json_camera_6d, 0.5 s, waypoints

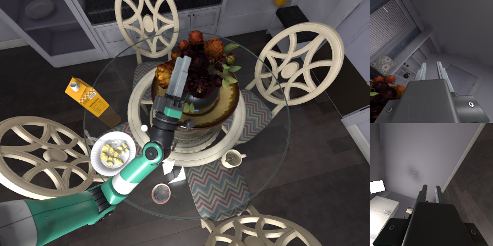R -250 811 458, -92 36 -14, -10 12 99, 22. L -5 -154 406, 29 -95 -14, 48 27 -84, 28. Base. Head 42 69. Camera 861, 0 -36 -93
{"right": {"position": [-0.250, 0.811, 0.458], "rotation": [-0.373, -0.925, 0.071, -0.100, 0.116, 0.988], "gripper": 0.022}, "left": {"position": [-0.005, -0.154, 0.406], "rotation": [-0.830, -0.179, -0.528, 0.475, 0.267, -0.839], "gripper": 0.028}, "base": [0.000, 0.000, 0.000], "head": [0.732, 1.200]}

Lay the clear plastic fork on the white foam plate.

{"right": {"position": [-0.250, 0.811, 0.457], "rotation": [-0.375, -0.924, 0.071, -0.098, 0.116, 0.988], "gripper": 0.022}, "left": {"position": [-0.170, -0.223, 0.432], "rotation": [-0.690, 0.035, -0.723, 0.713, 0.210, -0.669], "gripper": 0.031}, "base": [0.000, 0.000, 0.000], "head": [0.732, 1.200]}
